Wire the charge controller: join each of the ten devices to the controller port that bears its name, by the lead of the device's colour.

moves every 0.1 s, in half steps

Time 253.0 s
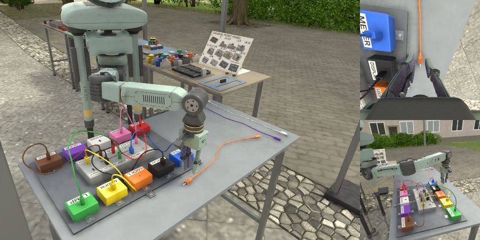C527 R513638434500600500576500435024e433584474

hold
hold
hold
R500510500
R500524500
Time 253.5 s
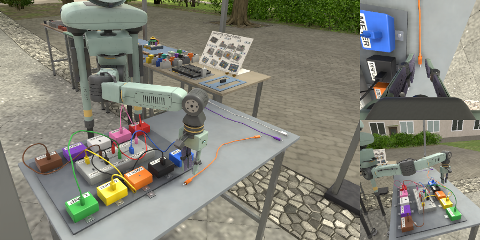C527 R514639434500600500576500435025e433584474

R500538500
R501544498
R500538500
R500526500
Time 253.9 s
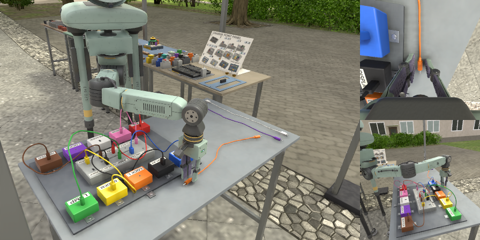C527 R514648434500600501576500435024e432588473

R500514500
R500506500500498500485
hold
hold
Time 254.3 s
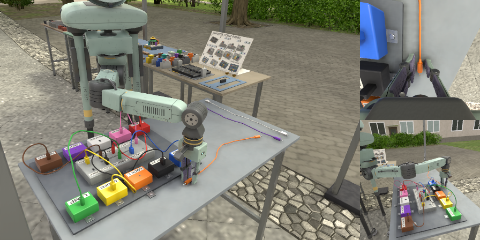C527 R513649434500600500577500436021e432589473

R500500500
hold
hold
hold
hold
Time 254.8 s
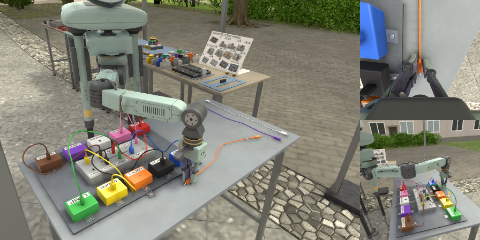C527 R513649434500600500577500436012e432589473

R500484500
R500464500
R500430500
R500404500
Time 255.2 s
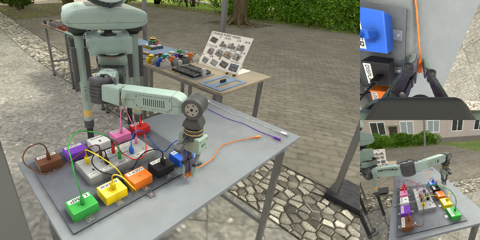C527 R513639434500600500577500436012e432585474

R501384503
R502382508500502500500
R509396536505504496500
R517422566508506493500
